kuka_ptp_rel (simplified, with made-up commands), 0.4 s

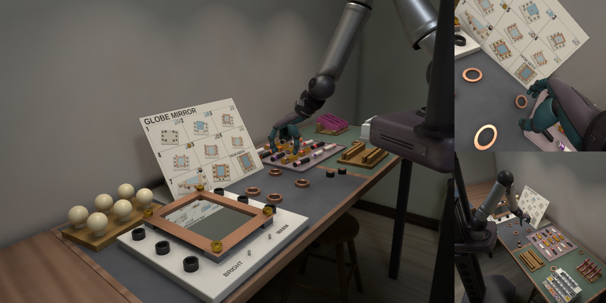R joints -23 37 26 125 39 -22 -43, 359 319 101, 0 0 -100, 75 66 0, 57, tips 15 11 125, 24 83 126, 6 83 126, -10 40 66, -21 39 59. Torso joints 731. Base. Camera -599 739 436, 93 -22 -31, -24 -97 -6

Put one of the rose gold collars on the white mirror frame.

PTP_REL {A1 6.88, A2 2.42, A3 -4.77, A4 -6.80, A5 -2.24, A6 5.41, A7 0.19}
GRIP(56.8)
